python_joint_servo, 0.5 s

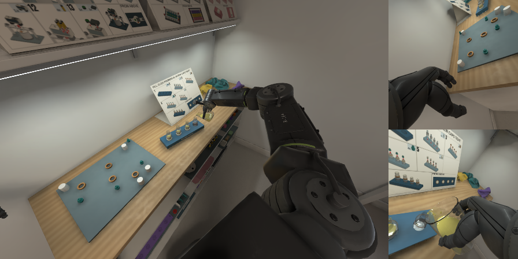R joints 94 57 -119 69 64 -43 79, 631 -484 984, 11 9 -99, 71 -70 1, 62, tips 14 4 104, 17 78 105, 4 79 105, -11 79 102, -23 75 92. L joints 42 54 -29 60 88 -68 -54, 572 448 962, 0 0 -100, -77 64 0, 50, tips 13 -8 105, 20 -71 105, 5 -71 105, -8 -34 56, -18 -33 50. Torso joints 809. Base. Head -35 44. Camera 122 -48 1484, 59 -42 -69, -57 -82 0
right.servo_j([1.638, 0.992, -2.085, 1.198, 1.114, -0.751, 1.387])
right.gripper.move(0.062)
right.move_thumb(0.014, 0.004, 0.104)
right.move_index(0.017, 0.078, 0.105)
right.move_middle(0.004, 0.079, 0.105)
right.move_ring(-0.011, 0.079, 0.102)
right.move_little(-0.023, 0.075, 0.092)
left.servo_j([0.736, 0.939, -0.504, 1.044, 1.527, -1.194, -0.949])
left.gripper.move(0.050)
left.move_thumb(0.013, -0.008, 0.105)
left.move_index(0.020, -0.071, 0.105)
left.move_middle(0.005, -0.071, 0.105)
left.move_ring(-0.008, -0.034, 0.056)
left.move_little(-0.018, -0.033, 0.050)
torso.move(0.809)
base.move(0.000, 0.000, 0.000)
head.move(-0.611, 0.761)

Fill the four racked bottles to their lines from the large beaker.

right.servo_j([1.652, 0.895, -2.113, 1.144, 1.107, -0.903, 1.330])
right.gripper.move(0.047)
right.move_thumb(0.015, 0.045, 0.094)
right.move_index(0.017, 0.056, 0.105)
right.move_middle(0.004, 0.064, 0.103)
right.move_ring(-0.010, 0.073, 0.102)
right.move_little(-0.024, 0.075, 0.092)
left.servo_j([0.735, 0.940, -0.503, 1.045, 1.528, -1.194, -0.949])
left.gripper.move(0.051)
left.move_little(-0.018, -0.033, 0.049)
head.move(-0.609, 0.761)
